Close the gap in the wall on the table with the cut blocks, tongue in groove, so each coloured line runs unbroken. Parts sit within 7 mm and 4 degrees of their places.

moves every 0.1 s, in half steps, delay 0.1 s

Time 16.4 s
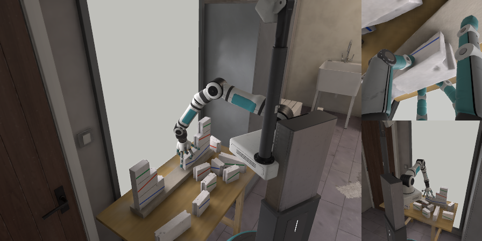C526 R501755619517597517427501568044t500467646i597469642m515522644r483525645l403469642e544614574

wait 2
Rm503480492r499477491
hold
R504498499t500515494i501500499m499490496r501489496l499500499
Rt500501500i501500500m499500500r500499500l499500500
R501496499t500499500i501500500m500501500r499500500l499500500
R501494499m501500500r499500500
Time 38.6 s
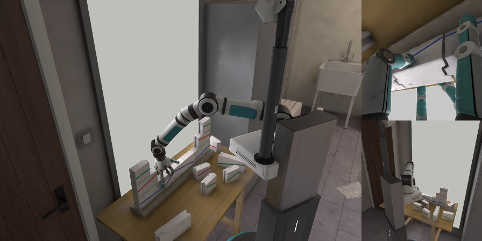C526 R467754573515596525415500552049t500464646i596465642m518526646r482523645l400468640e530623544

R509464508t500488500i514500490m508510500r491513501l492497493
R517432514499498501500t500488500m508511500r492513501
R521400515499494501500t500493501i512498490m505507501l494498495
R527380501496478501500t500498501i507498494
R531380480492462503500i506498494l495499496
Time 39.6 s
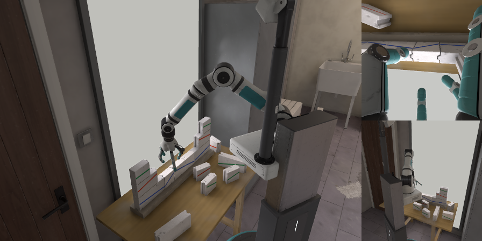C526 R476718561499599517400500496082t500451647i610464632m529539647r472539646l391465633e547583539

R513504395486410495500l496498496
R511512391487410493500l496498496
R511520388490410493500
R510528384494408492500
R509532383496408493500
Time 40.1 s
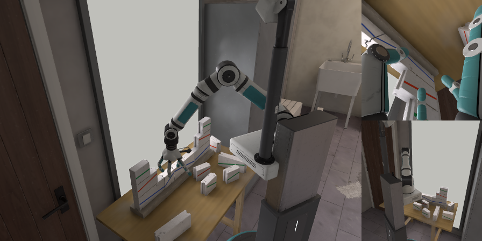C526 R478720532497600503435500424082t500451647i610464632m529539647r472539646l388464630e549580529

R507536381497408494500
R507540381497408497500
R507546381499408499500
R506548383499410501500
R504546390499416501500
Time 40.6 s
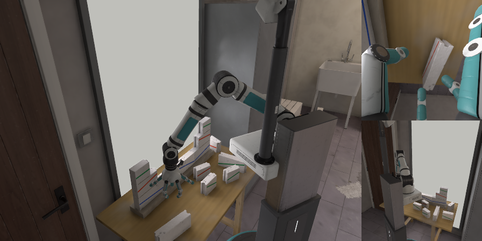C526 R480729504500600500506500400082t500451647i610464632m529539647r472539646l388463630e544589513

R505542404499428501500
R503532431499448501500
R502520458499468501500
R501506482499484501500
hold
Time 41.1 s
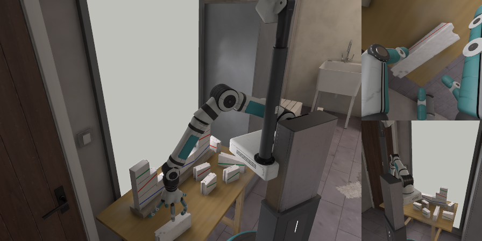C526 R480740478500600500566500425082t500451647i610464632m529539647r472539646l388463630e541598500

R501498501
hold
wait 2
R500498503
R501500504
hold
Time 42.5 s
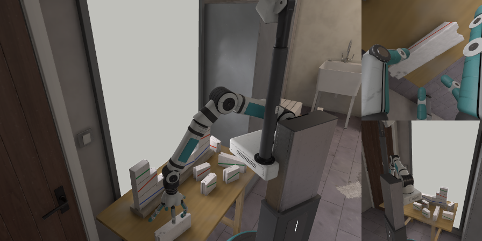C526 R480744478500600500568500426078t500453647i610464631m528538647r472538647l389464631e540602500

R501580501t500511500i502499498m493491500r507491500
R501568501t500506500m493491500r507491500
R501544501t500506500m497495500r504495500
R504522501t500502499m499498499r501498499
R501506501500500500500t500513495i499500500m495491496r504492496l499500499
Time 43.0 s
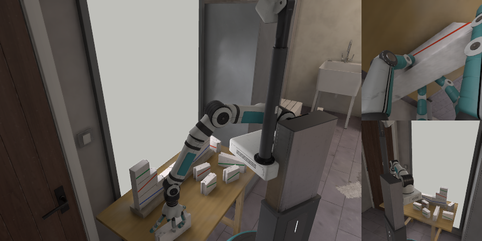C526 R480764478500600500567500426049t500467647i612464630m518526648r482527648l389464631e535616498

Rt500522489i496501503m490484491r509484492l502501502
Rt500525487i494502505m489481490r511482490l505502504
Rt500525487i494502505m490481490r510482490l507502505
R503496500t500526486i496502503m489479489r511480489l507502505
R503480500t500527486i497502503m489478489l506502505
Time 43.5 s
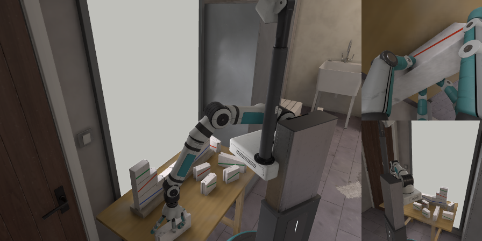C526 R480765478500600500567500426045t500469646i604465637m516526646r483526646l394465635e535617498

R503456500r511479489l506503504
R500412500i499502501r510479489l506503504
R501380501
R499356504500504500500t500525486i498502501m490477488r509478489l506503504
R500352511500510500500
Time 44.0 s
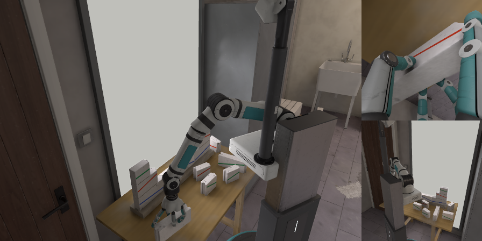C526 R480749478500600500567500426045t500470646i601466639m516526646r484526646l400466639e539604499

R498356528500522500500t500525487i497503502m491477489r508479490l506503504
R496364547500538500500i494504504l506504504
R494370564500554500500
R492376576499564499500
R493384588500574497500
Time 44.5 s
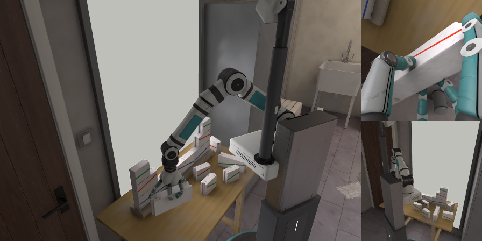C526 R480717485499600500550500413045t500470646i598466640m517526646r484526646l404467641e551580508

R490392596501582499500t500524488i495503503m492477489r507478490
R488402603501588499500
R489410609500592500500
R490420610500594500500t500523488i495504503m493477489r506478490
R490430610501596499500
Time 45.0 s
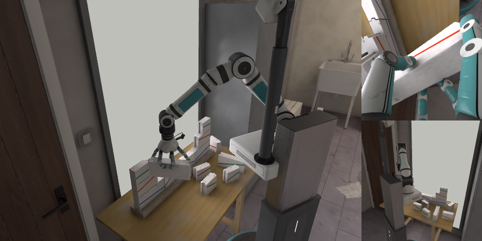C526 R477687513500600499471499404046t500470646i596466642m517526647r483526646l404467642e562568522

R490444610501596499500
R489458612501596501500
R490474610501596501500i495504503m494477489r506478490
R490488610501594499500
R491514609501594499500
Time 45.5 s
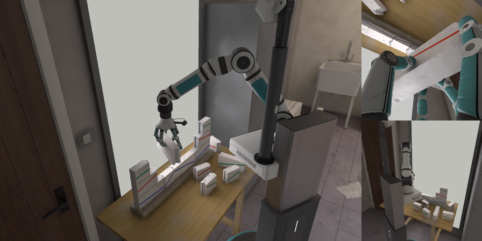C526 R473675542500600500407499462046t500470646i594467642m517526647r483526646l404467642e565566533

R491538609500594500500
R494568598501586501500
R494594584501574501500
R496614561501556501500t500524487r505478490
R498622542501538501500
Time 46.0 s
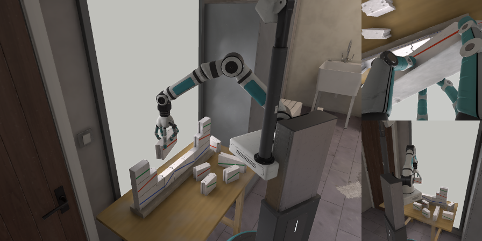C526 R471690569500600499409501541046t500470646i593467643m517526647r483526646l404467642e556575545

R502618524500522500500
R503604511500512500500
R503578503501506501500m495476489r504478490
R503550500
R501522499
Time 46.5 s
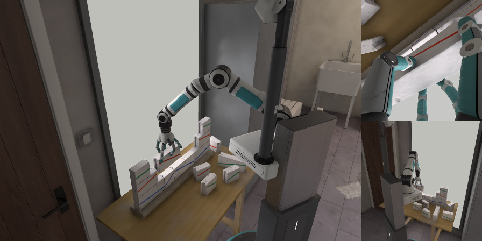C526 R470719577501600499420501560046t500470646i593467643m517526647r483526646l404467642e545591552

hold
hold
hold
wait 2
R504492496t500525487m496476489r503477491
hold
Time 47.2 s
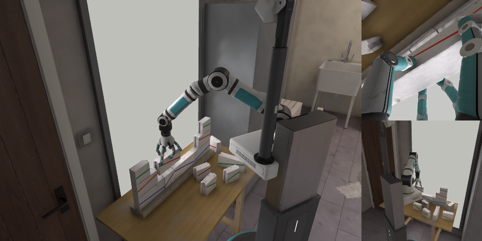C526 R470723577500600500420500559046t500470646i593467643m517526647r483526646l404467642e543593552

hold
Rt500523488
hold
R503496497m497476490r502478491
R499506493501500501500
R496518487
R494522486501500501500
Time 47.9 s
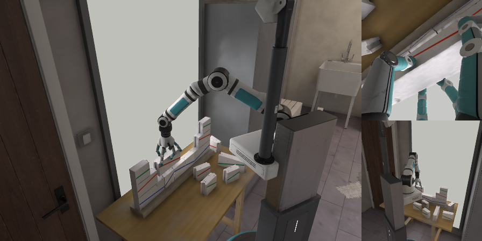C526 R469725575500600500420499559046t500470646i593467643m517526647r483526647l404467642e543593551

R494522486
R493516487m498476490
R496512490r501478491
R497506494
R503506497t500523489
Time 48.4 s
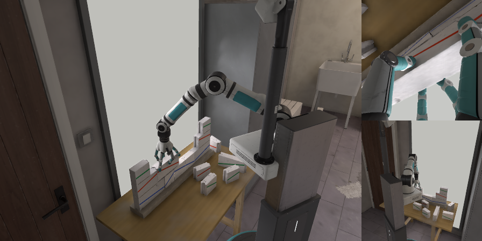C526 R467731573499600501420499559046t500470646i593467643m517526647r482526647l404467642e540598550

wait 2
R503498497t500517492i497503502m495484493r505485494l503503502
Rt500506497i499501501m499494498r500494498l501501501
R503496500t500499500i500501500m501500500r499500500l500501500
R503494500i500501500m501500500r499500500l500501500
Ri500501500m501500500r499500500l501501500
R503490497t500499500m501500500r499500500
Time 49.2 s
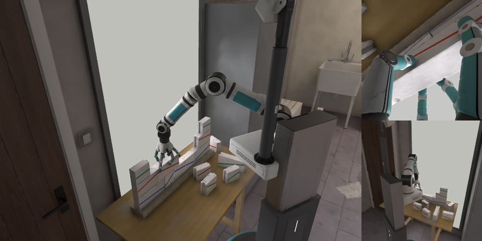C526 R467732572499600501420499559049t500468647i593466643m517528647r482528647l404466641e540599550

R504478499t500497500m503501500r498502500
R504466501t500493499i505500497m506505499r495504499l494500497
R511460514t500491500i513498492m508508499r493507499l490499494
R524462529t500491500i513498492m507508500r494507500l488498492
R554474556i511498493m504505500l489498492
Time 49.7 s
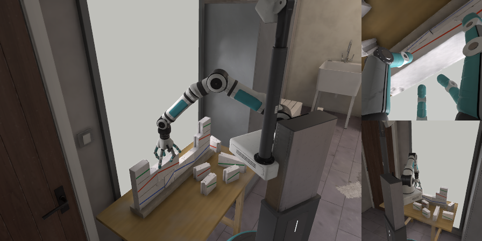C526 R468725574499600501419499559066t500459646i601466638m524534646r476533646l398466638e542595550

R583486575i508498493l492498493
R604488582i506499495l495499496
R615484579
R621480574i504499496l498500499
R624476571500500497500
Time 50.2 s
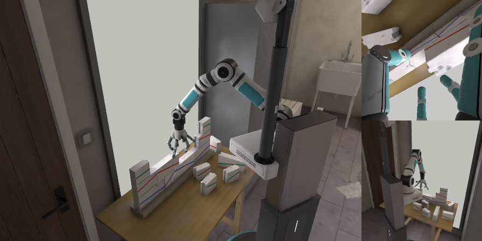C526 R492721594499600500420499559074t500455646i610464632m527537646r474536647l388463630e553584560

R624474568
R625474566m500499500
R625476566i504499496
R624476568
R621478571
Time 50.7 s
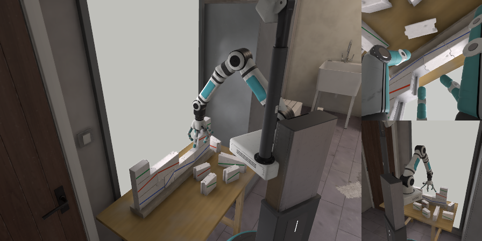C526 R525715612499600500420499559074t500455646i611464631m527537646r474536647l388464630e571573567

R621482574
R618488579i503499497
R613496585
R603508595501492499500
R593522602501482499500i502499498
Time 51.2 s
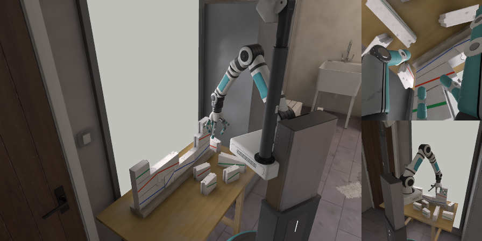C526 R553712631499600500420499559074t500455646i612464630m527536646r474536647l388464630e587570576

R572542609506460497500
R548560614510438496500
R518576610514422494500
R497586603518414496500
R478592594523414500500
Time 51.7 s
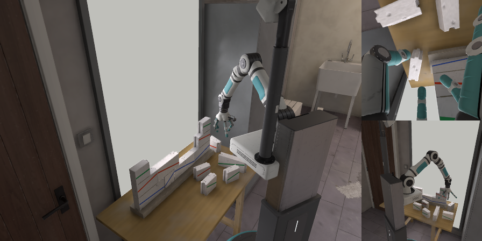C526 R569727663500600506401499513074t500455646i613463629m527536646r474536647l388464630e592585594

R467594582525420503500
R461586568523432505500
R462576556520446505500
R469558537516462507500
R480540520510478504500
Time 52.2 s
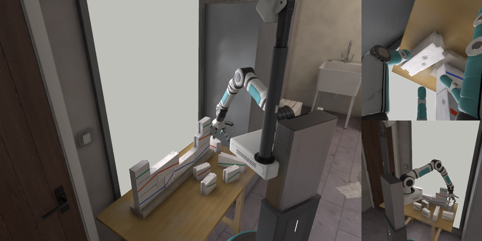C526 R561749682489597521412500453074t500455646i613463629m527536646r474536647l388464630e589608606

R489518509506490503500
hold
hold
hold
R500500500
hold
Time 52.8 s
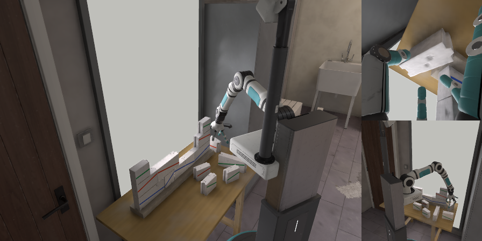C526 R559753684486596523415500447074t500455646i613463629m527536646r474536647l388464630e588613608

R501506499t500503500m498498500r502497500
R501520499t500506500m496495500r504494500
R501536499t500509500m494493500r506492500
R501546499t500510500m494491500r506491500
R501544499t500511500m493491500r506491500
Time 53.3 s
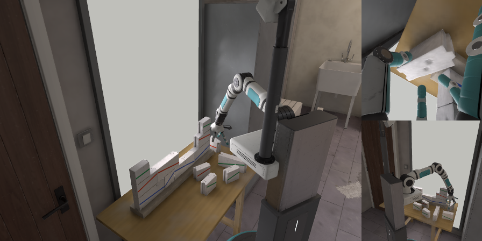C526 R558756684486596523415500447065t500460646i613463629m524533646r476533647l388464630e588617609

R501530499t500506498i499500501m497495498r504495498
R501514499t500514494i496501503m493490495r508488494l502500502
Rt500524487i494502506m489482490r512481489l505501504
Rt500527485i494502505m489480489r513479488l507502506
Rt500527485i494502505m489479489r513478488l506502505
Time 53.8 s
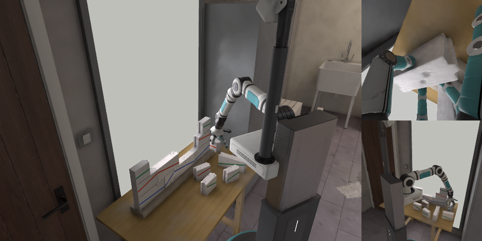C526 R558764684486596523415500447047t500469646i610464631m517526645r483526646l389464631e588623610

Ri494502505l506502505
R503492497i494502505r512478488l506502505
R503474497i494502504
R507448496500506500500
R517422488499516499500m491479490r510477488
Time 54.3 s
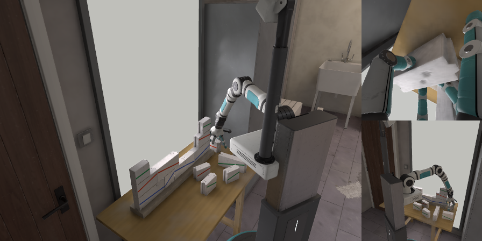C526 R558764684486596523415500447045t500469645i602467638m516526645r484526645l399467639e588622610

R525412474494530497500i496502502
R531422463491546497500i495502503
R532436453491556497500i494502503
R529446447490562499500
R523448442490568499500i496501502m491478489r509477488
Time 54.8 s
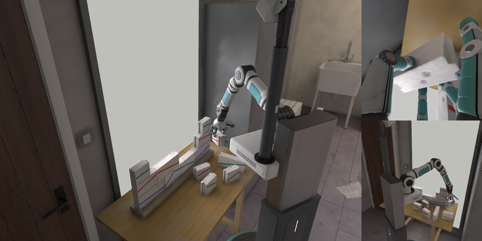C526 R564746678493597522404500471045t500469645i595469642m517526645r484525645l400467640e589602604

R518452436490576499500
R509454431490582502500
R502456426492586503500
R495456425492590503500i499500500m492478489r508476488
R486458422493592504500
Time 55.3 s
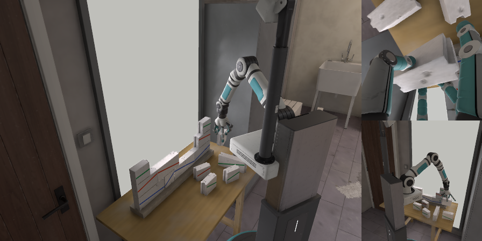C526 R568732659506599513411499545045t500469645i590471645m517525645r484525645l400467640e588588595

R478462422496594504500
R471466424497594503500
R464470425497594503500m493477489
R457472427497594503500
R451474430499594501500
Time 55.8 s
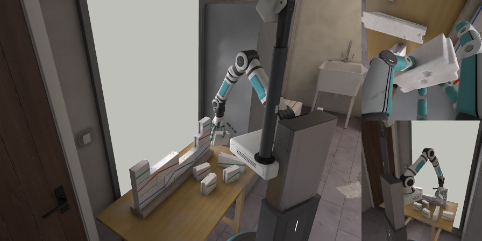C526 R563724641510599504467500594045t500469645i589471645m517525645r483525645l400467640e585578585

R445476436500594500500m493478490r507476489
R440478438500594500500
R431480441497594500500
R426484444496594499500
R420486450496594499500m494478490
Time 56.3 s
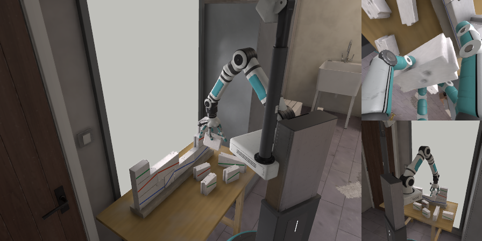C526 R546718622509599494558500582045t500469645i589471645m517525645r483525646l400467640e578574576

R416490454494596497500
R410494460493596499500
R405498466490596499500t500528485m495478490r506476489
R398502473489596500500
R395508484489592503500
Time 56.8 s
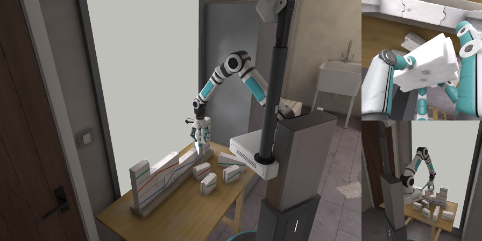C526 R525717611503599485599500517045t500469645i589471645m517525645r483525646l400467640e569578573

R397516494489584506500
R414520502489568509500
R444520506492544506500m495478490r505476489
R472514509496522504500
R492506506500508503500
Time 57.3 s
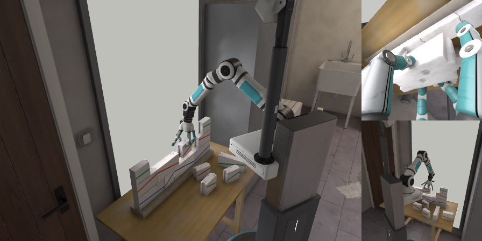C526 R497722608486596477583499444045t500469646i589471645m517525645r483525646l400467640e561588575

R501498501
hold
Rt500528484m496478490r504476489
R503502497
R500512492501502501500
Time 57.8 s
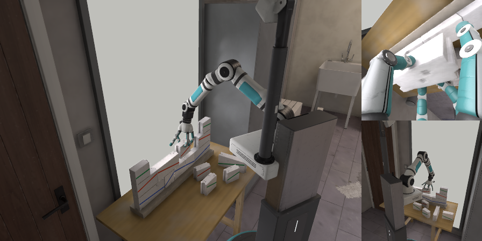C526 R496723609484596478581500441045t500468646i589471645m517525645r483524646l400467640e560589576

R497520486501504501500
R494522483
R493522485m497478491r503476489
R494518489
R497514492
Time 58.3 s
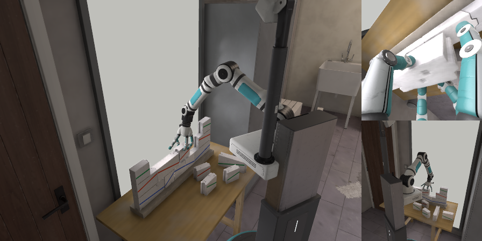C526 R494728606483596479580501440045t500468646i589471645m517524645r483524646l400467640e558592575

R501508496
R503504497
hold
R501498499
Rt500529484m498478491r502476489
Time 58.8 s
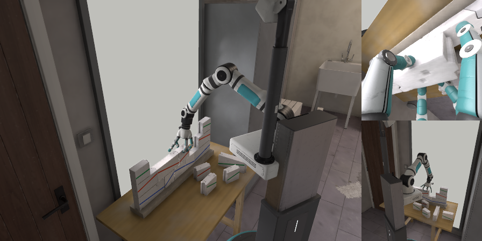C526 R494731605483596479580501440045t500468646i589471645m518524645r483524646l400467640e556594576

hold
Rt500517493m497489496r502486495
Rt500502500m500499500r500499500
R501494499t500499500m501500500r499500500
Rm501500500r499500500
R501494499t500500499m501500499r499500499
Rt500500499
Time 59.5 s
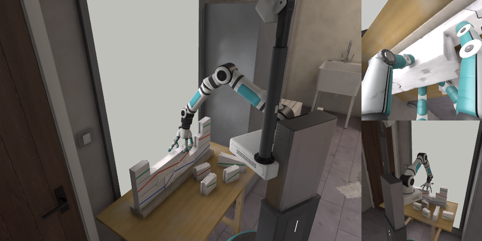C526 R493731605483596479580501440049t500466646i589471645m519526646r483526646l400467640e556594576

R503488500t500496500m502503500r496503500
R504476499t500491500i511497494m506508500r492508500l494498495
R510464496t500488501i513496492m508510501r490511501l491497492
R518458487i513496492m507509501r493509501l490497491
R541458475i511496492l492498493
